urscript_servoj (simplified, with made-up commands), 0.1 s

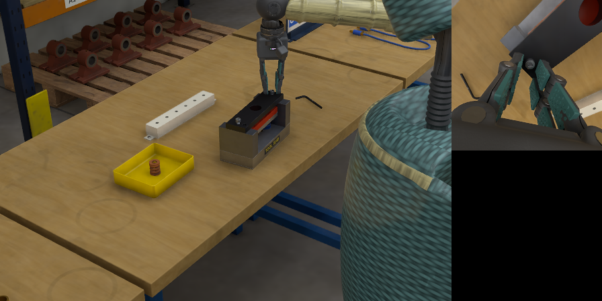R joints 97 52 93 101 96 97 -91, 750 -265 141, 0 0 -100, 63 78 0, 22. Torso joints 562. Base. Camera -605 1041 1051, 66 -55 -51, -65 -76 -3
servoj([1.6961, 0.9022, 1.6238, 1.7704, 1.6785, 1.7001, -1.5841])
rq_move(205)
set_torso([0.562])
set_base([0.000, 0.000, 0.0000])

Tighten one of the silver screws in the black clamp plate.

servoj([1.6787, 0.8913, 1.6411, 1.7654, 1.6714, 1.7059, -2.0229])
set_torso([0.564])
set_base([0.000, 0.000, 0.0002])
